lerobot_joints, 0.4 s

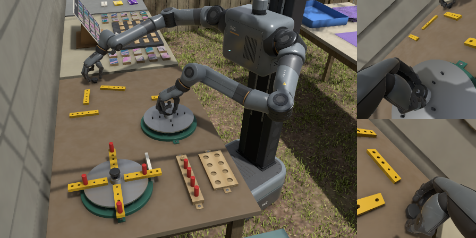R joints 33 76 -41 76 71 -43 21, 639 -553 33, 0 1 -100, 98 -18 0, 43, tips 17 17 123, 26 76 125, 6 77 124, -13 40 67. L joints 50 44 -59 119 41 -69 46, 529 -15 73, -2 -2 -100, -82 57 0, 26, tips 17 -23 124, 25 -67 125, 6 -64 123, -14 -43 56. Torso joints 567. Base. Camera 1182 962 871, -48 -66 -58, -81 59 0
{"right_j1.pos": 33.2, "right_j2.pos": 76.4, "right_j3.pos": -41.4, "right_j4.pos": 76.3, "right_j5.pos": 71.1, "right_j6.pos": -43.1, "right_j7.pos": 20.9, "right_grip.pos": 45, "right_thumb_x.pos": 17.1, "right_thumb_y.pos": 16.8, "right_thumb_z.pos": 123.4, "right_index_x.pos": 26.2, "right_index_y.pos": 76.2, "right_index_z.pos": 124.6, "right_middle_x.pos": 5.6, "right_middle_y.pos": 76.6, "right_middle_z.pos": 124.5, "right_ring_x.pos": -13.1, "right_ring_y.pos": 40.3, "right_ring_z.pos": 66.5, "left_j1.pos": 49.6, "left_j2.pos": 44.0, "left_j3.pos": -59.2, "left_j4.pos": 119.0, "left_j5.pos": 40.8, "left_j6.pos": -69.2, "left_j7.pos": 45.9, "left_grip.pos": 27, "left_thumb_x.pos": 16.9, "left_thumb_y.pos": -23.5, "left_thumb_z.pos": 124.1, "left_index_x.pos": 25.4, "left_index_y.pos": -67.4, "left_index_z.pos": 125.2, "left_middle_x.pos": 5.6, "left_middle_y.pos": -64.4, "left_middle_z.pos": 123.4, "left_ring_x.pos": -13.6, "left_ring_y.pos": -43.0, "left_ring_z.pos": 56.4, "t1.pos": 566.5, "forward.pos": 0.0, "left.pos": 0.0, "turn_left.pos": 0.0}

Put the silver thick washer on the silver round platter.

{"right_j1.pos": 33.0, "right_j2.pos": 75.4, "right_j3.pos": -41.7, "right_j4.pos": 75.4, "right_j5.pos": 70.4, "right_j6.pos": -42.3, "right_j7.pos": 20.9, "right_grip.pos": 32, "right_thumb_x.pos": 17.1, "right_thumb_y.pos": 21.9, "right_thumb_z.pos": 123.4, "right_index_x.pos": 25.9, "right_index_y.pos": 67.8, "right_index_z.pos": 124.5, "right_middle_x.pos": 5.6, "right_middle_y.pos": 68.3, "right_middle_z.pos": 124.5, "right_ring_x.pos": -13.2, "right_ring_y.pos": 40.4, "right_ring_z.pos": 66.4, "left_j1.pos": 49.6, "left_j2.pos": 44.0, "left_j3.pos": -59.3, "left_j4.pos": 118.8, "left_j5.pos": 40.9, "left_j6.pos": -69.1, "left_j7.pos": 45.8, "left_grip.pos": 36, "left_thumb_x.pos": 17.9, "left_thumb_y.pos": -20.2, "left_thumb_z.pos": 124.0, "left_index_x.pos": 25.4, "left_index_y.pos": -72.0, "left_index_z.pos": 125.2, "left_middle_x.pos": 5.6, "left_middle_y.pos": -71.2, "left_middle_z.pos": 124.0, "left_ring_x.pos": -13.5, "left_ring_y.pos": -43.1, "left_ring_z.pos": 56.4, "t1.pos": 566.5, "forward.pos": 0.0, "left.pos": 0.0, "turn_left.pos": 0.0}
